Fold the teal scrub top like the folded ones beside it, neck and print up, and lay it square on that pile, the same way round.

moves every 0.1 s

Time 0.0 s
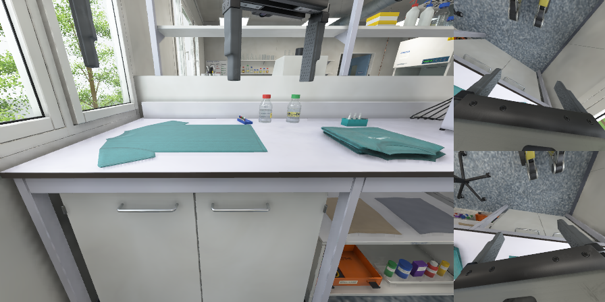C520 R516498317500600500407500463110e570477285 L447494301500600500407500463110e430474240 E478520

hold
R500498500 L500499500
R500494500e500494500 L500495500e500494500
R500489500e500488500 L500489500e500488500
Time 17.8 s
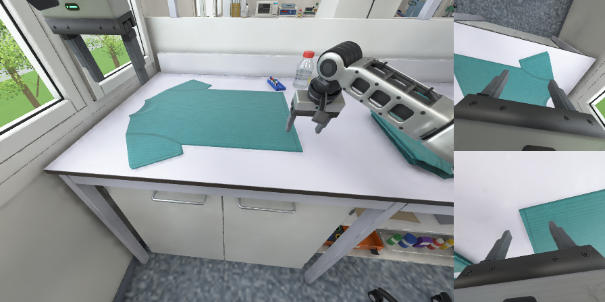C541 R557578363503596529401500510073e594544288 L448532338502599516401500510078e399488277 E506541

R500503500 L484533509503500500500e483520501
R500503501500500500496 L486533508503500500495e486516499
R500502501 L487532507503500500500
R500503501500500500496 L488532507503500500495
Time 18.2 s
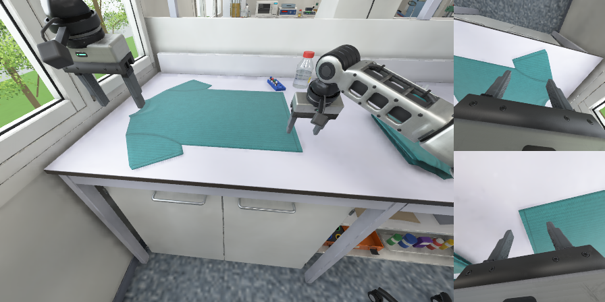C542 R557579363503596529401500510065e594544288 L442547341502598521401500510068e392496278 E506541

R500502501 L489532507503500499500
R500502501501500500497 L490531506503500499496e489521501
R500502501 L491530505e491519501
R500502501500500500497 L492530505502500500496e492519501
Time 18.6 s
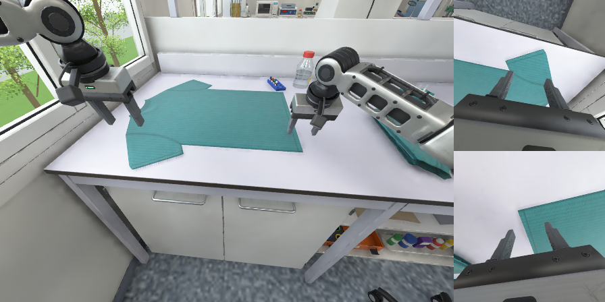C542 R557580363503595530401500510059e594545288 L438560344503597524401500510060e388504278 E506541

R501502501 L493529505503500500500
L494527504502500500497
R500501500 L495525504502500500500
R500502500500500500495 L496524503502500500500e495516501
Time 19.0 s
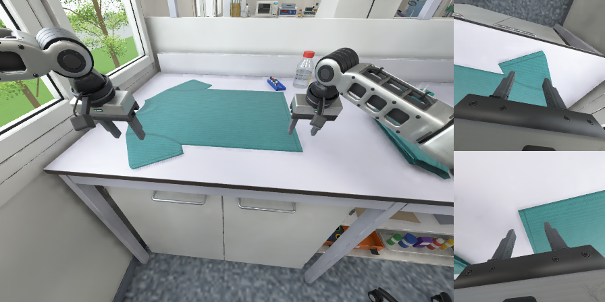C542 R557580364503595530401500510054e593545288 L436572346503596527401500510057e386510278 E506541

R500502501 L496522502
L497519503501500500496
R500501500 L498517503502500500500
R500501500 L498514502
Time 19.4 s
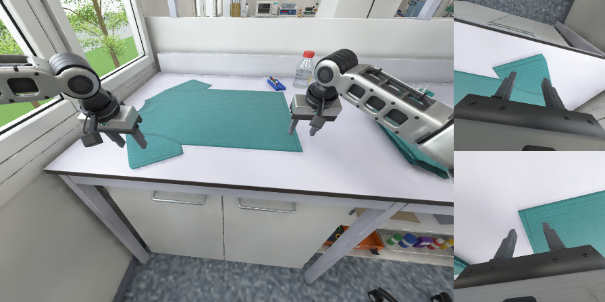C542 R557581364503595530401500510054e593545288 L434580347503596529401500510053e385514279 E506541

L498508500
L500503500
hold
hold
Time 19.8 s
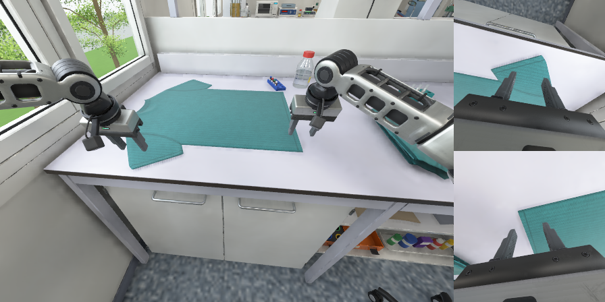C542 R557581364503595530401500510054e593545288 L434581347503596529401500510053e384515279 E506541

R499503501 L499502502
R498506501 L499506503
R498510502 L499509504
R498512503 L499511505
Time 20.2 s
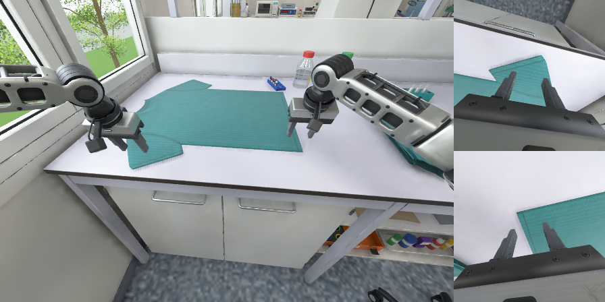C542 R557584365503595530401500510054e593546288 L434584348503596529401500510053e385516280 E506541

R497514503 L499513506
R496514503 L499514506
R496514504 L499514506
R497514504 L498514506
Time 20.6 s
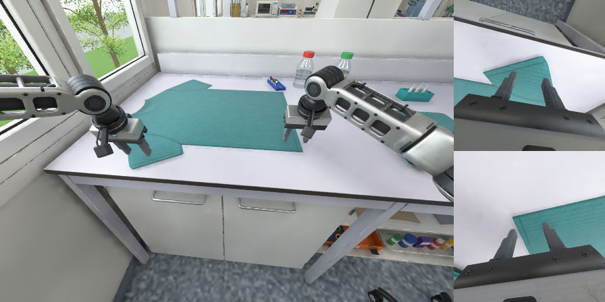C542 R555590366503596529401500510054e591549289 L433590351503596529401500510053e386518282 E506541

R497514503 L498513506
R497512503 L499512505e501510504
R498510502 L499510504
R498508501 L499508503
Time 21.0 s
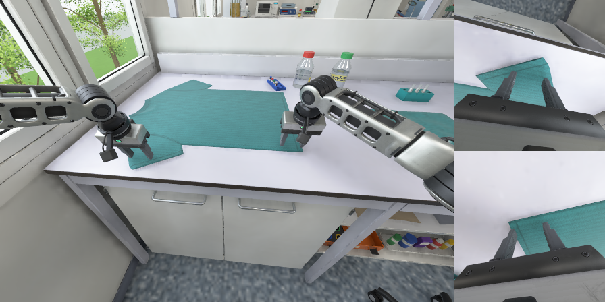C542 R554595367503596529401500510054e589551289 L433595353503596529401500510053e387521284 E506541

R499504501
L500501501
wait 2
R500500500
R500502500 L500501500
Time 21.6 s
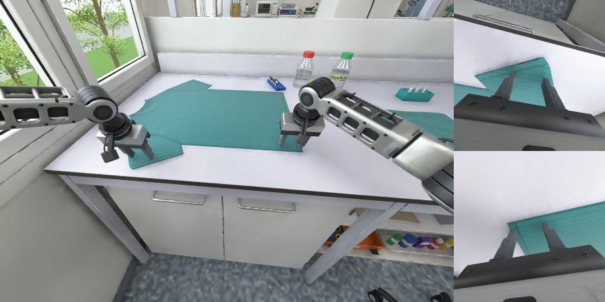C542 R554596367503595530401500510054e589551289 L433596354503596529401500510053e387522284 E506541

R500503500 L500502500
R500504500 L500503500
R500504500 L500504500
R500504500 L500504500
